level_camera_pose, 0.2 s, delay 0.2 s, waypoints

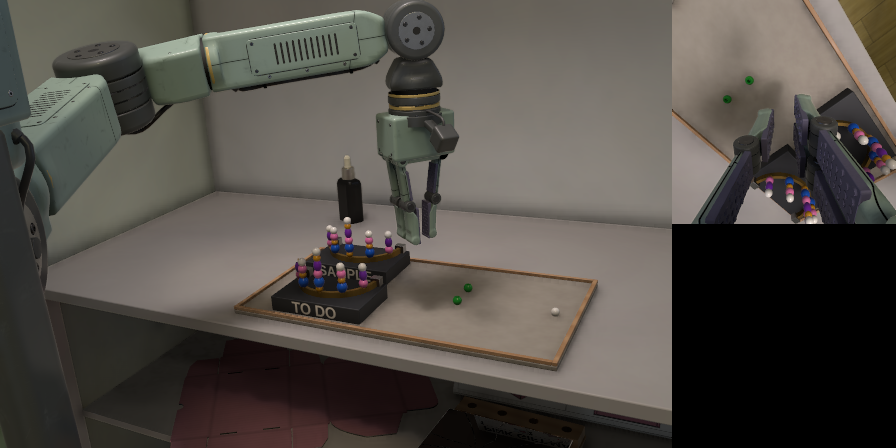R 83 306 888, -1 100 -1, -93 -1 -38, 17. Base. Camera 431, -3 32 95, 100 8 0
R521576472499600499407499462017 B500500500

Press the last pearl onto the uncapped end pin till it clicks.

R549583465500600500405500469017
